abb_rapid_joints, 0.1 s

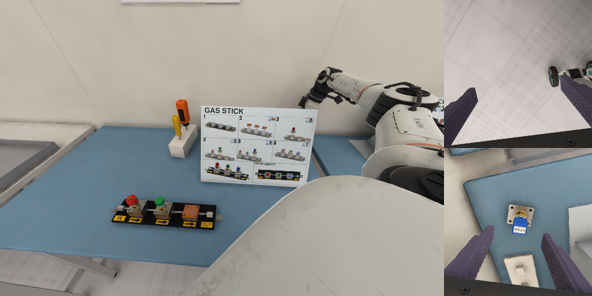R joints 86 84 -90 43 -76 82 -67, 366 -736 949, 20 10 -97, -41 91 0, 74. L joints 11 129 -2 91 129 -99 0, 329 501 1210, 0 0 -100, 0 -100 0, 128. Torso joints 393. Base. Head -41 41. Camera 133 -55 1370, 56 -50 -66, -66 -75 0
T_ROB_R: MoveAbsJ [86.3,84.2,-90.0,43.0,-75.5,82.1,-66.8], vmax, fine, tool0;
T_ROB_R: g_MoveTo 73.6;
T_ROB_L: MoveAbsJ [10.6,128.6,-1.7,91.0,128.6,-98.7,-0.3], vmax, fine, tool0;
T_ROB_L: g_MoveTo 128.0;
Set_torso [393.2];
Set_base [0.0,0.0,0.0];
Set_head [-41.3,41.4];

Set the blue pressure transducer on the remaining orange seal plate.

T_ROB_R: MoveAbsJ [82.6,84.1,-91.2,43.1,-72.2,78.5,-67.1], vmax, fine, tool0;
T_ROB_R: g_MoveTo 63.6;
Set_base [-0.3,0.0,0.0];
Set_head [-41.2,41.3];
